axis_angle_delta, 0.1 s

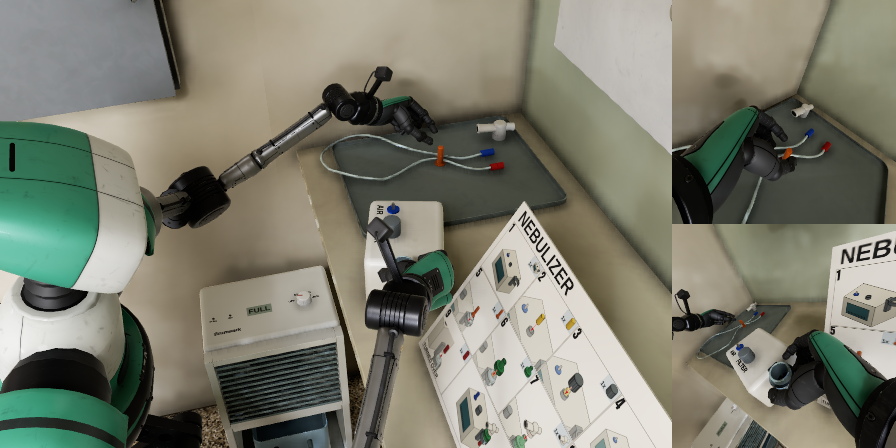R 537 106 144, -23 77 -59, 96 27 -2, 34, tips 15 13 124, 15 81 125, 6 44 74, -10 40 64, -22 39 57. L 695 551 85, 68 -35 -65, -46 -89 1, 15, tips 15 -25 124, 15 -68 125, 6 -43 74, -10 -40 66, -22 -39 60. Base. Camera 363 -643 867, 8 77 -64, 99 -15 -7

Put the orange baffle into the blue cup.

right position: 0.0 0.0 0.0; thumb: 0.0 0.0 0.0; index: 0.0 0.0 0.0; middle: 0.0 0.0 0.0; ring: 0.0 0.0 0.2; little: 0.1 0.0 0.2
left position: 0.0 0.0 0.0; gripper: 1.6; thumb: 0.0 0.0 0.0; index: 0.0 0.0 0.0; middle: 0.0 0.0 0.0; ring: 0.0 0.0 -0.1; little: 0.0 0.0 0.0
base: 0.0 0.0 0.0
